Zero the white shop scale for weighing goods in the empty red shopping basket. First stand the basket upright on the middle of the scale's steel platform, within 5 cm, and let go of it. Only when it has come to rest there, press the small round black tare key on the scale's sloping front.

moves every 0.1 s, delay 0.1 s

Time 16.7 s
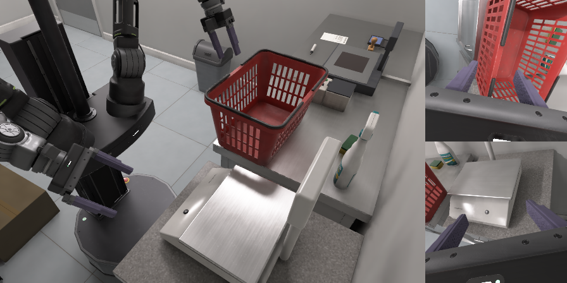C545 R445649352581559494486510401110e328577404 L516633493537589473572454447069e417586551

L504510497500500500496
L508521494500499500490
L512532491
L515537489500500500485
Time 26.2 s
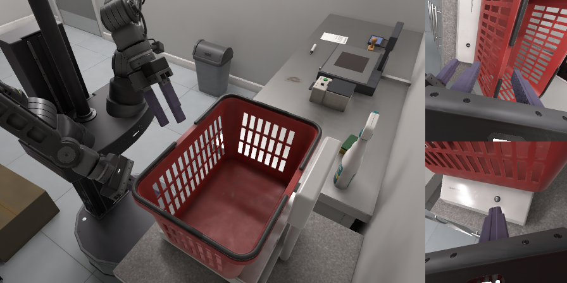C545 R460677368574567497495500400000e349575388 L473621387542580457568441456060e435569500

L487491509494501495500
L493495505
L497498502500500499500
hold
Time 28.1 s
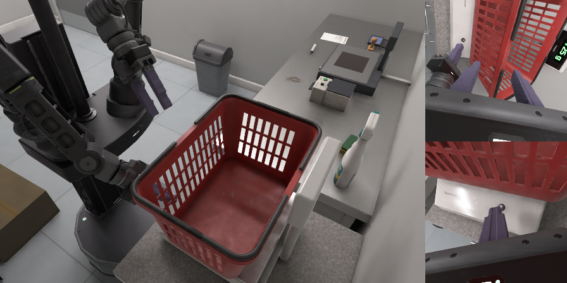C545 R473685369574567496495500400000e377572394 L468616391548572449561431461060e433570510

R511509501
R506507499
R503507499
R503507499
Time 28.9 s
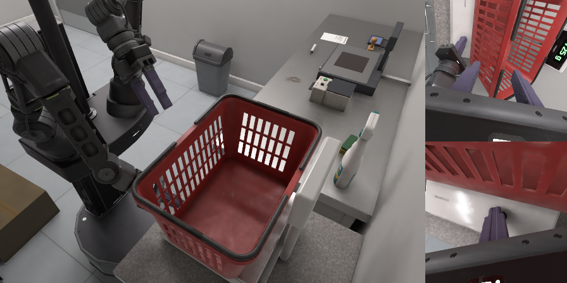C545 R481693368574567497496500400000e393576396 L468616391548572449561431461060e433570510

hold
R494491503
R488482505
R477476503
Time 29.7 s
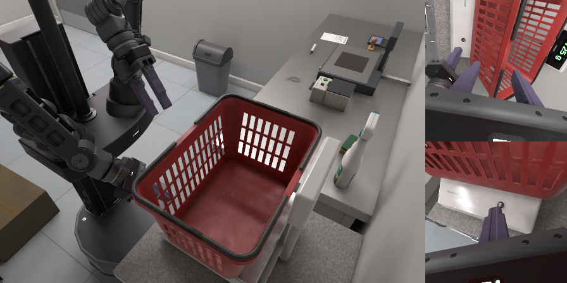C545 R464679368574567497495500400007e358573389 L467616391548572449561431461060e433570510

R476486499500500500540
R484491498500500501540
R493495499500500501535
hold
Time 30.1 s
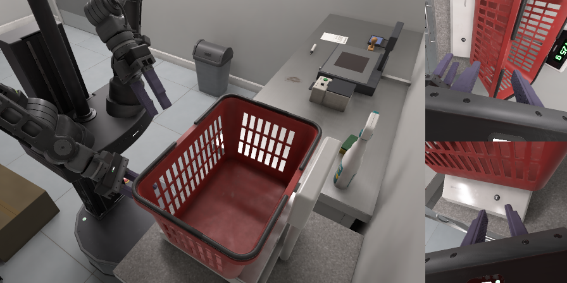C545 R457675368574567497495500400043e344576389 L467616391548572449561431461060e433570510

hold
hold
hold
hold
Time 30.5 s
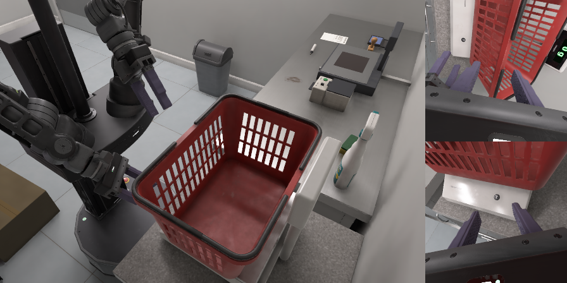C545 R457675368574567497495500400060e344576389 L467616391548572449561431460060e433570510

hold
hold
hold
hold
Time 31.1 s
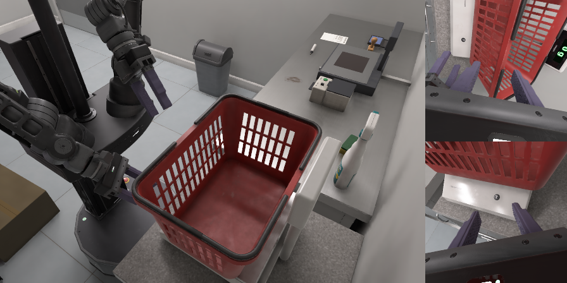C545 R457675368574567497495500400060e344576389 L467616391548572449561431461060e433570510

done
